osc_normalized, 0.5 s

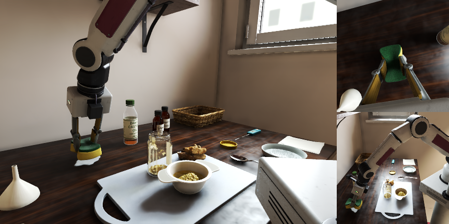R 330 631 59, 30 29 -91, 70 -71 0, 35. Camera -208 343 275, 98 7 -21, 8 -100 2

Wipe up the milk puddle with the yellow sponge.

[0.004, -0.006, -0.134, 0.000, 0.000, 0.000, 0.54]
